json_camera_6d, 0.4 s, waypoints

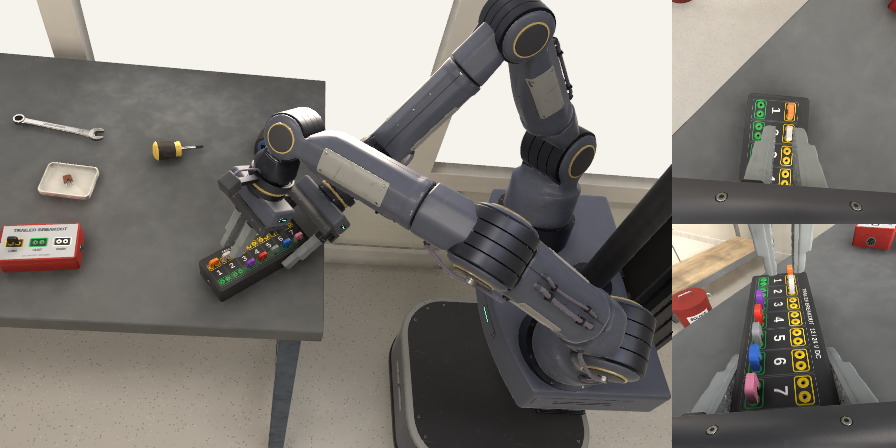R -103 36 1065, -75 66 -2, -61 -69 40, 70. L -164 33 986, -47 72 51, -61 -68 40, 15. Camera 914, 12 -58 -81
{"right": {"position": [-0.103, 0.036, 1.065], "rotation": [-0.246, -0.314, -0.917, -0.609, -0.686, 0.399], "gripper": 0.070}, "left": {"position": [-0.164, 0.033, 0.986], "rotation": [-0.635, 0.121, -0.763, -0.610, -0.685, 0.399], "gripper": 0.015}}

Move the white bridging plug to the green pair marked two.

{"right": {"position": [-0.104, 0.040, 1.070], "rotation": [-0.254, -0.307, -0.917, -0.610, -0.685, 0.398], "gripper": 0.060}, "left": {"position": [-0.174, 0.044, 1.002], "rotation": [-0.633, 0.121, -0.765, -0.611, -0.685, 0.398], "gripper": 0.015}}
